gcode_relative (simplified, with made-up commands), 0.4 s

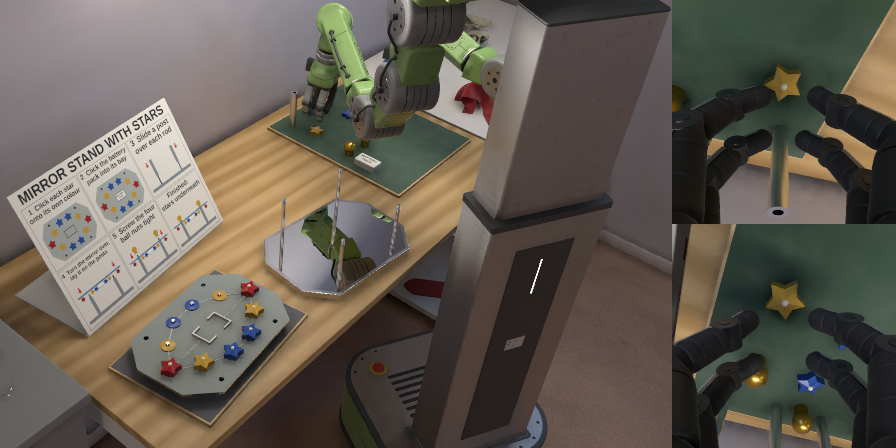R 552 -35 75, 6 8 -99, -82 57 0, 34, tips 19 -25 146, 18 25 147, -18 25 146, -18 -25 146. L 535 190 79, 7 8 -99, -72 69 0, 24, tips 19 23 145, 18 -16 145, -18 -17 144, -18 17 144. Base. Camera -1077 917 1172, 69 -35 -64, -39 -92 8

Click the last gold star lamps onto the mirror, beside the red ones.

T1 G91 G1 X-0.3 Y0.8 Z-38.3 A0.0 B0.0 C0.0 S33.8
T2 G91 G1 X5.7 Y3.6 Z-27.3 A-0.4 B0.2 C-12.9 S34.5
T2 M100 (thumb) 0.0 10.6 4.0
T2 M100 (index) 0.0 -18.2 5.3
T2 M100 (middle) 0.0 -18.5 5.3
T2 M100 (ring) 0.0 17.9 5.4
